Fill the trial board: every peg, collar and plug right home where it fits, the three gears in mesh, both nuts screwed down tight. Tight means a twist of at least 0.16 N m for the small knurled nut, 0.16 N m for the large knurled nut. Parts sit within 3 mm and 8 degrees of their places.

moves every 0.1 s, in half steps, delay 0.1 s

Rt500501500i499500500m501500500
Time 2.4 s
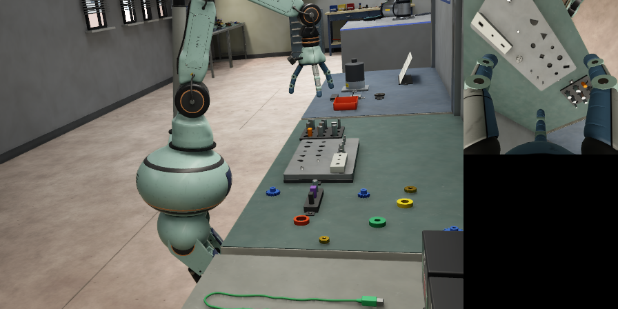C517 R566583694501600500494500600142t500418647i571541647m429541647e485488690

Rt500512500i490494500m510494500
R500500497
R497504490500502500500t500510499i491495499m509495499
R496508478t500507499i491495499m509495499
R493512465500504500500t500506500i490495500m510495500
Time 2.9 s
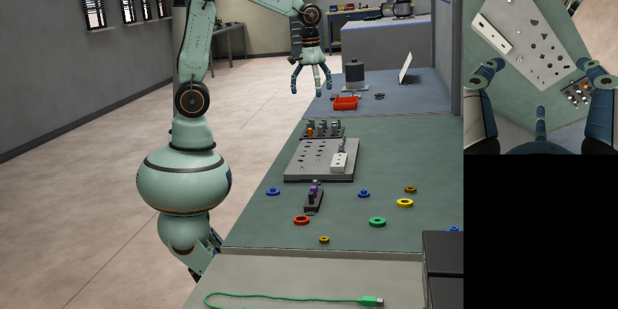C517 R565584692501600500495500600121t500431647i559534647m441534647e484488689

R490518454500506500500t500505500i490494500m510494500
R490520447500506500500t500506500i489494500m511494500
R489520443500506500500t500507500i490494500m510494500
R489520443498508501500t500508500i490494500m510494500
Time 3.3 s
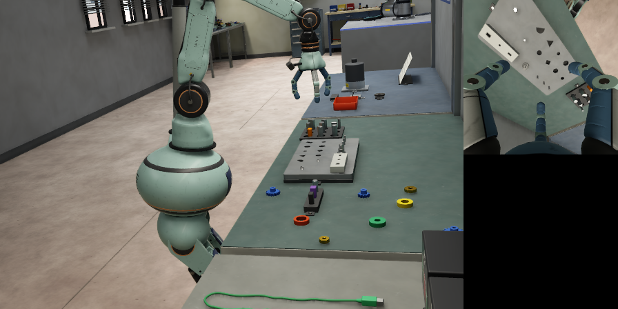C517 R563587682501600500498500600097t500439646i547527647m453527647e485488688

R489520443498508501500t500509500i490494500m510494500
R487522444500506500500t500509500i490494500m510494500
R487522444500506500500t500509500i490494500m510494500
R489520443498506501500t500511500i490494500m510494500
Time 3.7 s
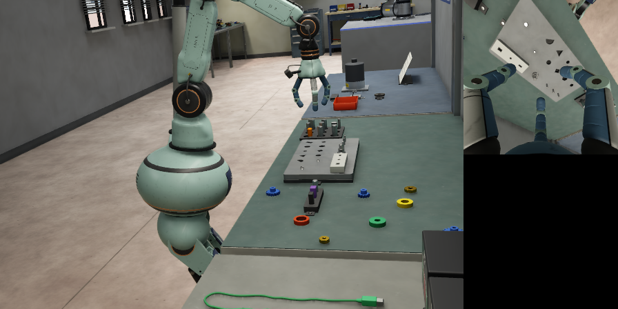C517 R561592670501600501504499600071t500450647i535520647m465520647e486488686

R489520443498508501500t500512500i490494500m510494500
R489520443500508500500t500512500i490494500m510494500
R487522444500506500500t500512500i495497500m505497500
R487522444498506501500t500512500i496498500m504498500
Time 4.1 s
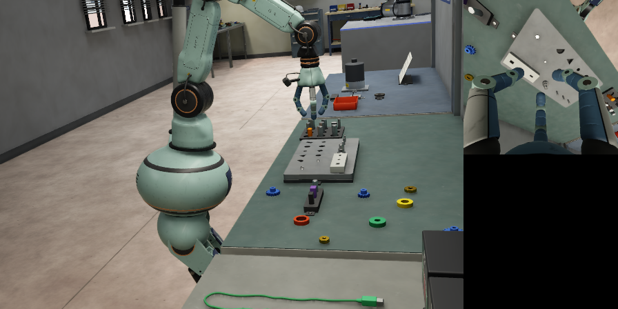C517 R558597657500600501509499600044t500464647i523513647m477513647e489489683

R490520444497506500500t500504499i493496498m507496498
R489520443499508498500t500516493i476486487m524486487
R489522443500508500500t500506498i493496497m507496497
R490520444498506501500t500516494i485491491m515491491
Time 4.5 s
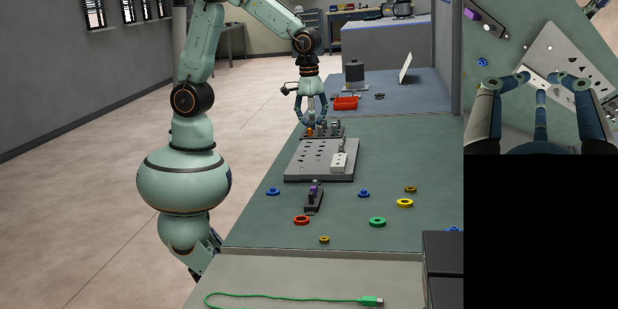C517 R555601644500600501515499599012t500479643i509505641m491505641e492491678

R489522443498506501500t500495504i513508506m487508506
R489520443499506498500t500494504i513508506m487508506
R489520443499508498500
R489520443498508501500
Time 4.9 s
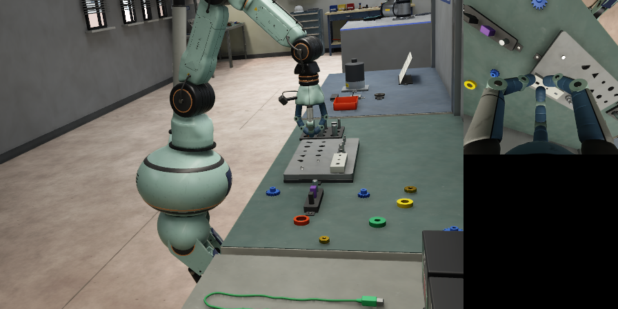C517 R553606630500600500520500598028t500477646i518511646m482511646e496493673

R486522443498506501500
R487522444500506500500
R489520443500508500500
R489522443500508500500
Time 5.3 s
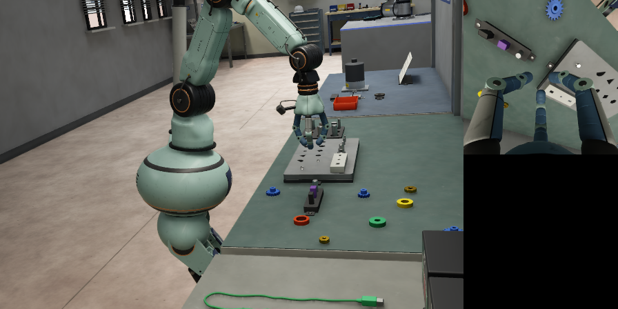C517 R550611618500600501525499597031t500476647i520512646m480512646e500496665

R489522443497506500500
R489522443497506500500
R490520444500506500500
R489520446500508500500
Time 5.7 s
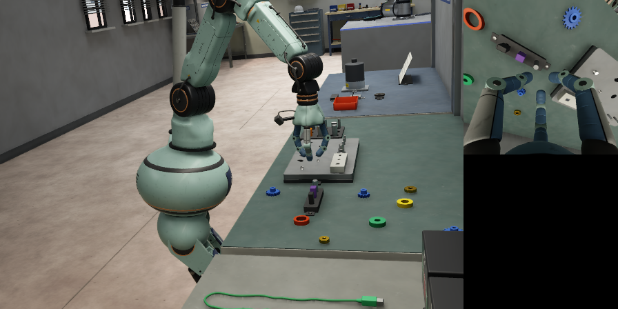C517 R547616605500600501530500595031t500476647i520512646m480512646e502500657

R488520441499508498500
R489520443497506500500
R489522443498506501500
R490526450500506500500
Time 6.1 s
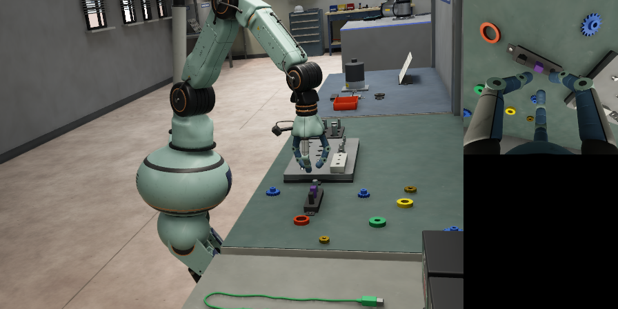C517 R545620594500600500534500594031t500476647i520512646m480512646e504505649

R492530456500506500500
R494530466
R495528481
R497524492499502498500
